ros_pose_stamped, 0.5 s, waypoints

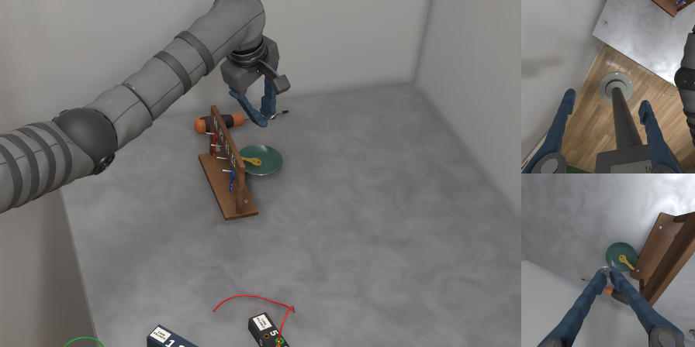R 767 -330 116, 30 -9 -95, -91 27 -31, 6. L 415 22 379, 0 0 -100, -40 -92 0, 124. Camera -382 -872 1069, 69 32 -65, 47 -88 6
right_pose: {position: {x: 0.7673, y: -0.3296, z: 0.1159}, orientation: {x: -0.589, y: 0.793, z: -0.127, w: 0.093}}
right_gripper: {position: 0.0063}
left_pose: {position: {x: 0.4152, y: 0.0222, z: 0.3792}, orientation: {x: 0.979, y: -0.203, z: -0.001, w: 0.000}}
left_gripper: {position: 0.1240}

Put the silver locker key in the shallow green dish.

right_pose: {position: {x: 0.7776, y: -0.3350, z: 0.0458}, orientation: {x: -0.471, y: 0.866, z: -0.055, w: 0.159}}
right_gripper: {position: 0.0004}
